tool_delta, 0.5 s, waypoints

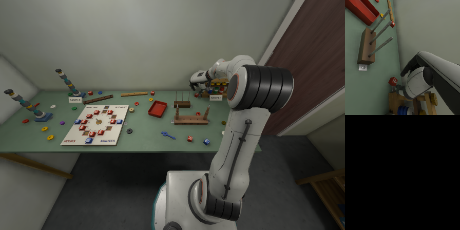R 195 566 724, 20 94 27, -80 0 60, 19, tips 22 38 176, 22 95 178, 9 62 105, -14 57 94, -30 55 84. Base. Head 0 50. Camera 1410, 0 77 64, 100 0 0

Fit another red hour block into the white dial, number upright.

R511501533500500499499t500500500i499500500m500500500r500500500l500500500 B500500500 E501500
